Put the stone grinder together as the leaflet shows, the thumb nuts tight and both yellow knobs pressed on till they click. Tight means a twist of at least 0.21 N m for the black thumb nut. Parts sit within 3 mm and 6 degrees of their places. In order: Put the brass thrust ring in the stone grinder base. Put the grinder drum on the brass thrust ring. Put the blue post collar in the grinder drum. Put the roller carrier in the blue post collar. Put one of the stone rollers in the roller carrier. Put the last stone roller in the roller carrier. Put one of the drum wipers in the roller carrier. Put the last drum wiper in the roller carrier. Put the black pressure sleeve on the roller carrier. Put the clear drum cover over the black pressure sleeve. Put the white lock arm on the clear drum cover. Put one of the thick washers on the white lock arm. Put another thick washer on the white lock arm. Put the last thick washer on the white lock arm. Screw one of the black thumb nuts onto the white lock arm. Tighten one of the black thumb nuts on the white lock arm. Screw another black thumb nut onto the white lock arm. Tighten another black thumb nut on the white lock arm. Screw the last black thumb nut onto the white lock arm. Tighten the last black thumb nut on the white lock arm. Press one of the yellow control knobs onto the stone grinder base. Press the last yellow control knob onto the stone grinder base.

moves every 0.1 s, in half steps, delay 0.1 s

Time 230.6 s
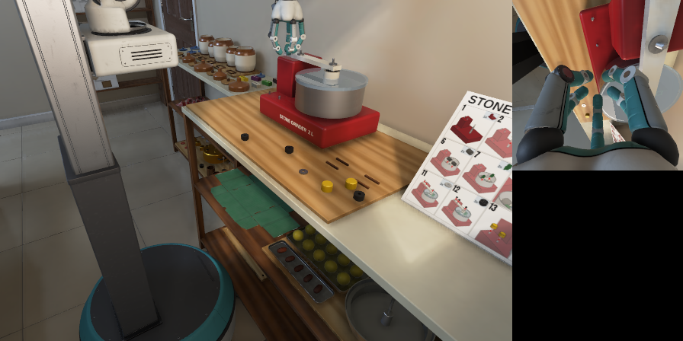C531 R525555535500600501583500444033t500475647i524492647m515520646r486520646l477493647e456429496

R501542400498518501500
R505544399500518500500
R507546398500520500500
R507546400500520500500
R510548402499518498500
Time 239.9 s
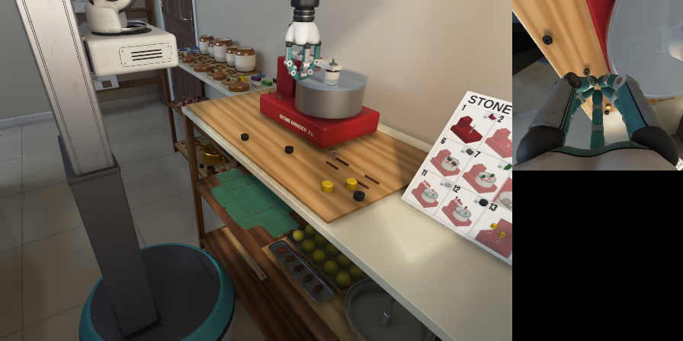C531 R534565501500600500575500433012t500486647i513496647m508511647r492511646l487496646e463430484

Rt500527492i507501507m502504505r497508507l491502507
Rt500532485i508501507m505508507r497508506l491503506
Rt500521488i505501504r500504503l496503503
Ri503500501m502503503l499502501
Rt500505496i503499501r500501501l498500501
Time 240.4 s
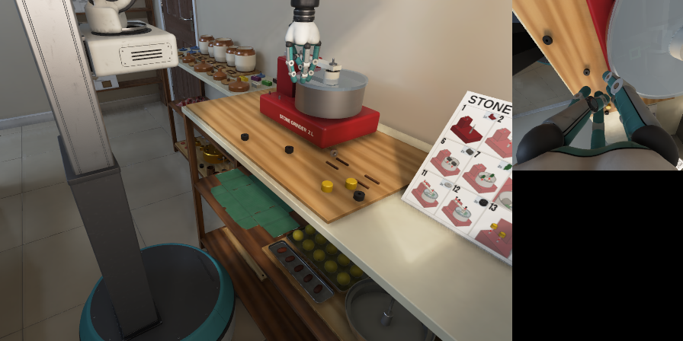C531 R534565501500600500575500433030t500521633i522497654m514521655r489520654l477499654e463430484

Rt500501500i501499499m499498498r500500499l500500499
Rt500493506i497499489m497496488r500497489l504498489
Rt500484511i497498472m498497471r500496471l503496471
Rt500479513i504495462m503504462r495503463l496493462
Ri508495469m504507466r496506469l491494469
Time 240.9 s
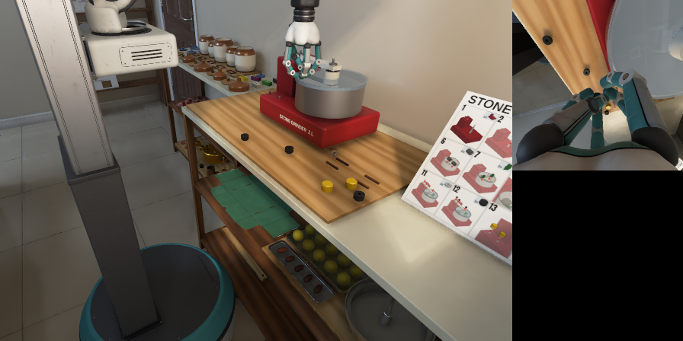C531 R534565501500600500575500433021t500519635i516497635m512513637r488514637l484497634e463430484

Rt500486509m502507479r498507482l491496482
Rt500495502i505498496l496498493
Ri503499497m502503497r498503497l498499497
Rt500493502i496501501r499502497l505501502
Rt500487504i494502502l506502502
